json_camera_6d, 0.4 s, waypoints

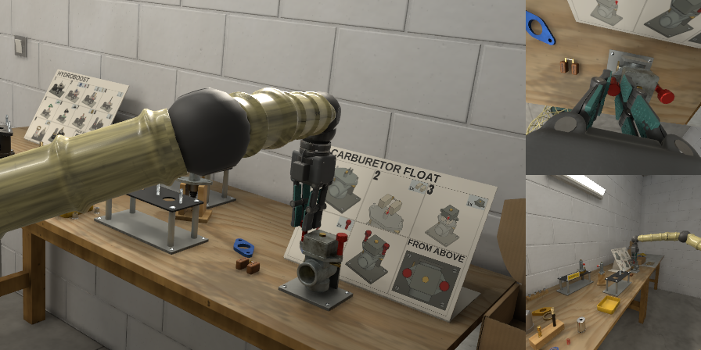R 93 94 1322, -9 96 28, 71 26 -65, 18. Base. Camera 595, 9 -96 -27
{"arm": {"position": [0.093, 0.094, 1.322], "rotation": [0.694, -0.136, 0.707, 0.714, 0.257, -0.651], "gripper": 0.018}, "base": [0.000, 0.000, 0.000]}

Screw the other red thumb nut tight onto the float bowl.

{"arm": {"position": [0.093, 0.094, 1.322], "rotation": [0.995, 0.095, -0.006, -0.032, 0.272, -0.962], "gripper": 0.009}, "base": [0.000, 0.000, 0.000]}
